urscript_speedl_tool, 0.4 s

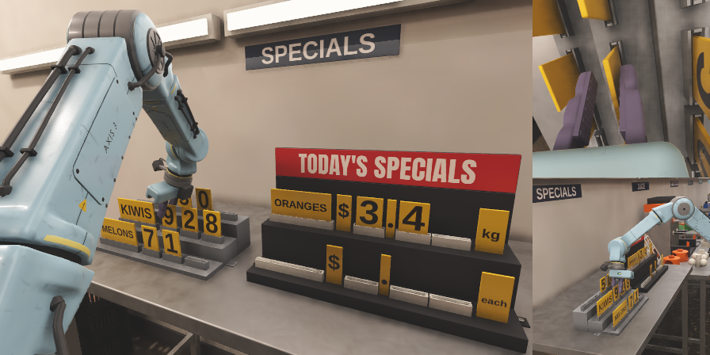R -265 248 749, -38 91 19, 45 1 89, 22. Base. Camera 357, -1 22 98, 100 3 0

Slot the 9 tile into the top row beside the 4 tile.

speedl(in_tool([-0.002, -0.012, 0.000, 0.00, 0.00, 0.00]), a=5)
rq_move(251)
set_base([0.000, 0.000, 0.000])
